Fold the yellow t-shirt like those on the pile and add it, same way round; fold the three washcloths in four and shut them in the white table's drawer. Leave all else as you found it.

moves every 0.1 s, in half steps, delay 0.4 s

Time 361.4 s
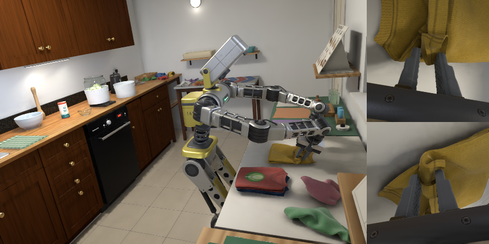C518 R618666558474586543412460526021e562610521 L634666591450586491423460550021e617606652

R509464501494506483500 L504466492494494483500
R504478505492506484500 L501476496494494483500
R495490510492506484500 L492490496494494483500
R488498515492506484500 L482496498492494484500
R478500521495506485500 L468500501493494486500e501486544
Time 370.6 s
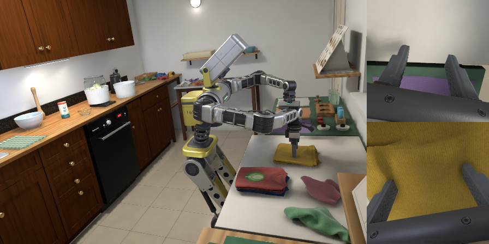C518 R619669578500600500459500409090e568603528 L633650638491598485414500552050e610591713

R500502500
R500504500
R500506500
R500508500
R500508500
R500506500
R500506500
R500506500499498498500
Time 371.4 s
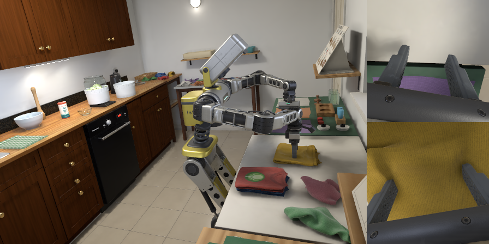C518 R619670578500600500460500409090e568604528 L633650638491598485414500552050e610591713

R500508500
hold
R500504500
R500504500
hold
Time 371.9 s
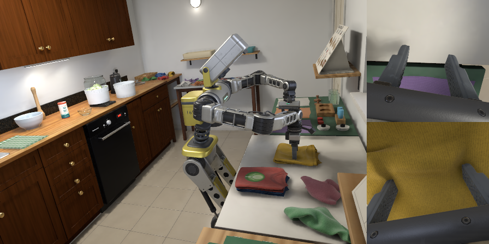C518 R620672578500600500460500408090e568605528 L633650638491598485414500552050e610591713

hold
R500502500501506502500
R497502499501512502500
R497504499500516500500
R498504501500518500500
R498502501500520500500
R498502501500522500500
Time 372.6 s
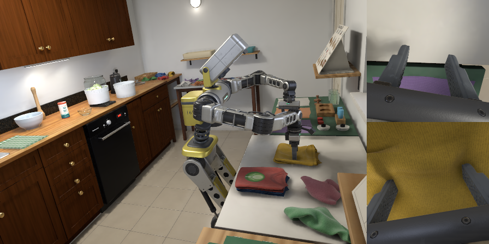C518 R620672578500600500459500409090e568605528 L633650638491598485414500552050e610591713

R496502499500524500500
R496502499501524502500
R496502501501526502500
R498502501500528500500
R498502501500528500500
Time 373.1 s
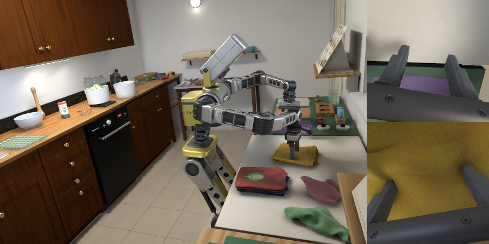C518 R619672578501600500444500417090e568605528 L633650638491598485414500552050e610591713

R496502501500528500500
R496502501500526500500
R498502501500526500500
R498502501500524500500
R496502501501522502500
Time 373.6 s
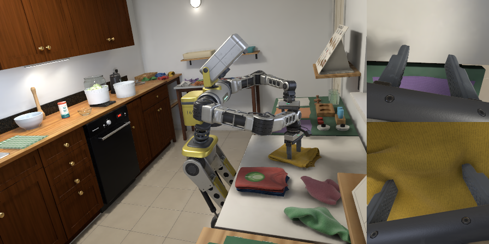C518 R618672578500600500426500433090e568606528 L633650638491598485414500552050e610591713

R498502501501520502500
R498502501500518500500
R498502501500518500500
R498502501500516500500
hold
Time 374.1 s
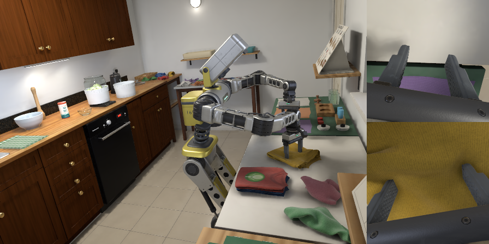C518 R618672578500600500414500449090e567606528 L633650638491598485414500552050e610591713

R498502501500504500500
hold
hold
R498502501498508501500
R498502501498516501500
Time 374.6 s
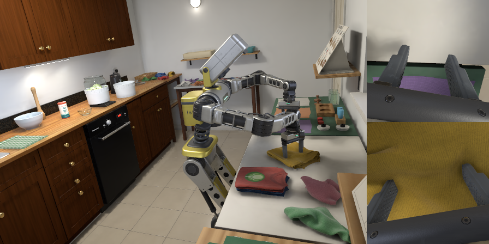C518 R617672578500600500407500463090e567607527 L633650638491598485414500552050e610591713

R496502501500520500500
R496502499500520500500
R496502499500520500500
R496502501500522500500
R496502501500522500500
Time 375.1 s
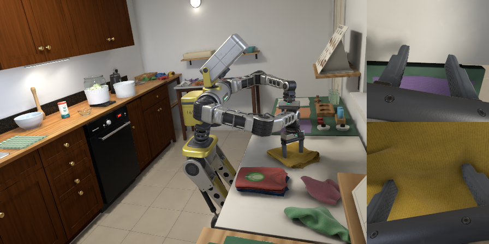C518 R617672579500600499406500467090e567607528 L633650638491598485414500552050e610591713

R496502501501522502500
R494502502501524502500
R494502502500524500500
R494502500500524500500
R494502500500524500500
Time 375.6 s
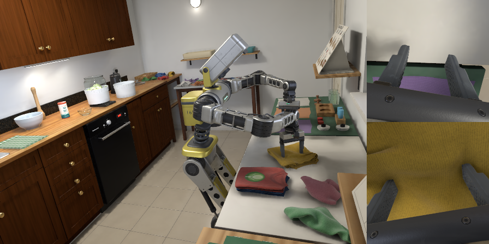C518 R616672579500600499401500487090e567607527 L633650638491598485414500552050e610591713

R494502502500526500500
R492502503500526500500
R492502501500528500500
R492502501500528500500
R492502501500528500500
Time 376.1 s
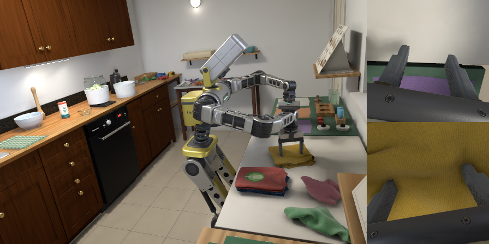C518 R615672579500600500400500509090e566608527 L633650638491598485414500552050e610591713

R492502501500530500500
R490502502500530500500
R490500502501530502500
R490500502501532502500
R490502502500532500500
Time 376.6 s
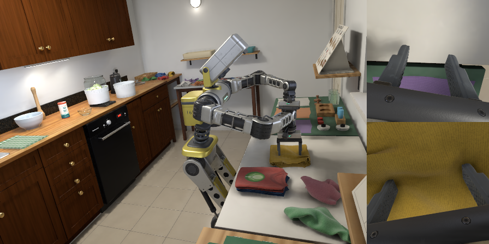C518 R613672580500600500406500533090e565609526 L633650638491598485414500552050e610591713

R490502502500532500500
R490502502500532500500
R490502502498532501500
R488502502498532501500
R488502502500532500500
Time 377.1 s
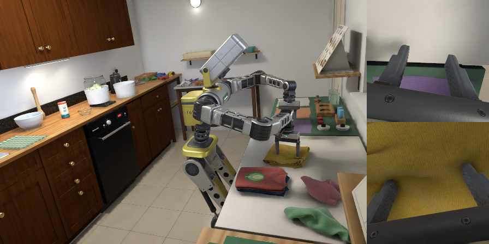C518 R610672580500600500419500558090e564610525 L633650638491598485414500552050e610591713

R487502500500532500500
R485500501500532500500
R485500501500532500500
R487502500500532500500
R487502498500530500500
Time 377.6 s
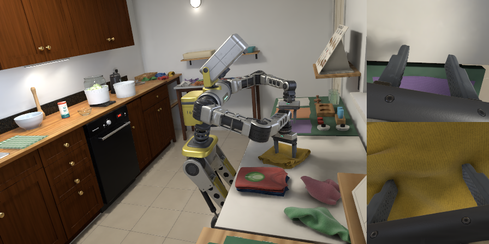C518 R607672580500600499440500580090e563611524 L633650638491598485414500552050e610591713

R485502499500530500500
R485502501500530500500
R485502501500530500500
R485502501500528500500
R487502498500528500500
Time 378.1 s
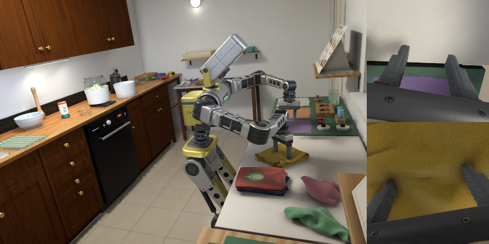C518 R604672580500600500466500594090e561613522 L633650638491598485414500552050e610591713

R487500498500526500500
R487500500500526500500
R485502501501526502500
R485502499501524502500
R487502498500524500500
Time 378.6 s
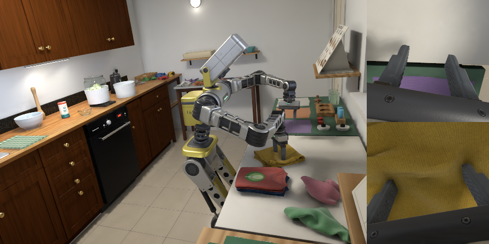C518 R600672581500600500494500600090e559614521 L633650638491598485414500552050e610591713

R487502498498524501500
R487502498498522501500
R487500498500522500500
R485500499500522500500
R485502499500520500500
